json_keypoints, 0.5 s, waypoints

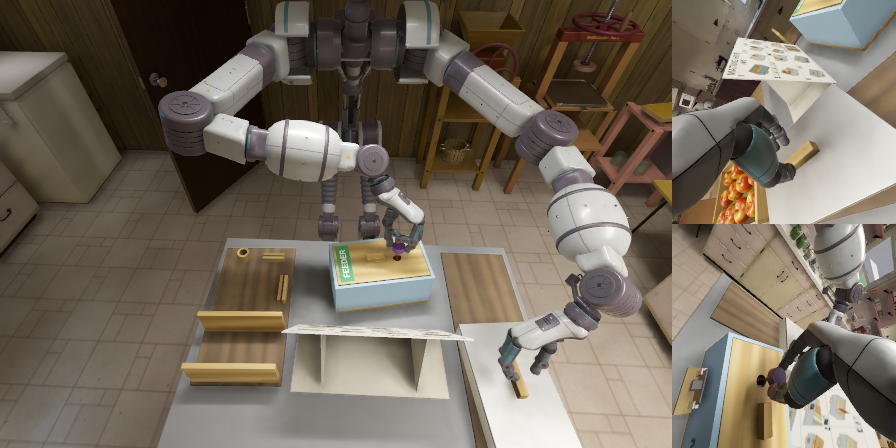R 611 107 191, 32 -12 -94, 39 92 1, 9, tips 31 33 154, 29 83 155, 8 42 102. L 924 363 124, 36 2 -93, -4 100 0, 34, tips 21 -31 153, 30 -85 154, 6 -85 154. Base. Camera 1238 -71 954, -68 0 -73, 1 100 0
{"right": {"points": [573.1, 121.6, 303.9, 605.6, 93.5, 190.9, 617.0, 120.4, 191.3], "thumb": [30.6, 32.5, 154.1], "index": [29.0, 82.6, 154.7], "middle": [7.9, 41.7, 102.2]}, "left": {"points": [880.4, 360.8, 235.9, 922.7, 389.7, 124.1, 924.8, 336.0, 124.0], "thumb": [21.1, -30.8, 153.3], "index": [29.9, -84.9, 154.4], "middle": [6.0, -85.0, 154.5]}, "base": [0.0, 0.0, 0.000]}

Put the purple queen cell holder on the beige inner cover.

{"right": {"points": [570.7, 126.8, 280.0, 606.8, 98.3, 168.7, 614.6, 116.7, 168.3], "thumb": [31.2, 41.8, 152.2], "index": [29.0, 74.6, 152.6], "middle": [7.9, 41.7, 102.3]}, "left": {"points": [880.5, 361.0, 236.2, 922.8, 390.1, 124.4, 924.9, 335.9, 124.3], "thumb": [21.3, -30.3, 152.8], "index": [29.9, -85.0, 154.4]}, "base": [0.0, -0.1, 0.000]}
